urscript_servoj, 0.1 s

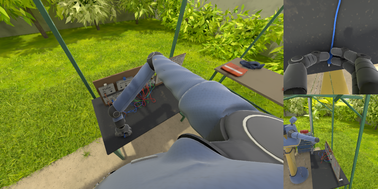R joints 80 14 -128 116 -57 -25 -74, 463 -6 12, 0 0 -100, -14 -99 0, 3, tips 0 -15 159, 15 10 160, -15 11 160. Torso joints 921. Base. Head -23 49. Camera 130 -35 914, 60 -26 -76, -40 -92 0
servoj([1.4015, 0.2462, -2.2272, 2.0259, -0.9888, -0.4400, -1.2976])
rq_move(250)
set_thumb([0.000, -0.015, 0.159])
set_index([0.015, 0.010, 0.160])
set_middle([-0.015, 0.011, 0.160])
set_torso([0.921])
set_base([0.000, 0.000, 0.0000])
set_head([-0.4066, 0.8513])

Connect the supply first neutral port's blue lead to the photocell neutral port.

servoj([1.4287, 0.2544, -2.2042, 2.0629, -1.0188, -0.4232, -1.2145])
rq_move(255)
set_thumb([0.000, -0.009, 0.156])
set_index([0.015, 0.007, 0.158])
set_middle([-0.015, 0.006, 0.157])
set_base([0.000, 0.000, -0.0001])
